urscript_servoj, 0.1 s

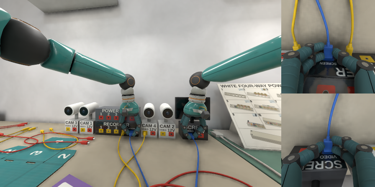R joints 105 48 -94 69 102 -66 -54, 627 -162 883, 13 8 -99, -9 99 6, 12, tips 0 -15 144, 12 14 146, -12 13 147. L joints 105 40 -91 64 100 -70 -48, 627 107 881, 11 -6 -99, 5 100 -5, 12, tips 0 15 144, 12 -15 146, -12 -13 146. Torso joints 448. Base. Head 7 0. Camera 193 11 1062, 99 12 0, 12 -99 0
servoj([1.8361, 0.8353, -1.6424, 1.1994, 1.7806, -1.1563, -0.9389]) # right
rq_move(231) # right
set_thumb([0.000, -0.015, 0.144]) # right
set_index([0.012, 0.014, 0.146]) # right
set_middle([-0.012, 0.013, 0.147]) # right
servoj([1.8365, 0.6934, -1.5912, 1.1093, 1.7392, -1.2187, -0.8305]) # left
rq_move(230) # left
set_thumb([0.000, 0.015, 0.144]) # left
set_index([0.012, -0.015, 0.146]) # left
set_middle([-0.012, -0.013, 0.146]) # left
set_torso([0.448])
set_base([0.000, 0.000, 0.0000])
set_head([0.1193, 0.0015])

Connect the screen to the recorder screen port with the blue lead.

servoj([1.8507, 0.8637, -1.6379, 1.2520, 1.7703, -1.1566, -0.9267]) # right
rq_move(226) # right
set_thumb([0.000, -0.017, 0.144]) # right
set_index([0.012, 0.016, 0.146]) # right
set_middle([-0.012, 0.016, 0.147]) # right
servoj([1.8527, 0.7209, -1.5907, 1.1631, 1.7309, -1.2231, -0.7772]) # left
rq_move(225) # left
set_thumb([0.000, 0.018, 0.144]) # left
set_index([0.012, -0.017, 0.146]) # left
set_middle([-0.012, -0.015, 0.146]) # left
